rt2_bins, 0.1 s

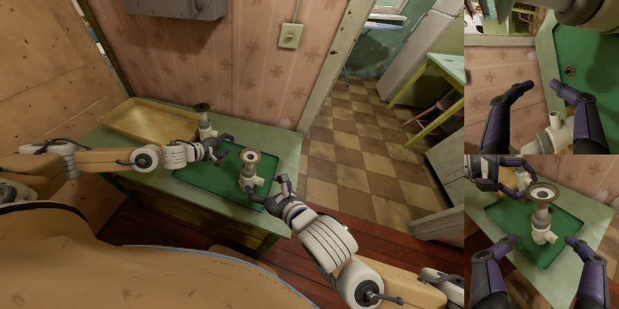R 345 25 195, 64 53 -56, 64 -77 0, 79, tips 0 -48 146, 0 47 146. L 481 190 173, 80 -42 -43, -41 16 -90, 25, tips 0 21 146, 0 -21 146. Base. Head 21 50. Camera 89 29 626, 60 23 -77, 36 -93 0

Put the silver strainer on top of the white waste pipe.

0 128 128 128 128 128 128 96 128 128 128 128 128 128 133 128 115 100 145 149 202 128 128 128 128 128 128 128 128 128 128 128
